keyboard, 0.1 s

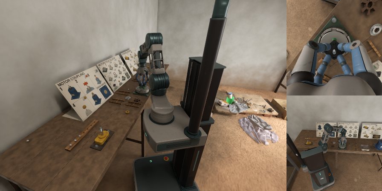R -10 519 1184, 0 100 0, -94 0 33, 35, tips 0 -27 158, 27 0 158, 0 27 158, -27 0 158. Base. Camera 617, 0 49 87, 100 1 0

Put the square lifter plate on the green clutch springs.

> f2 x15
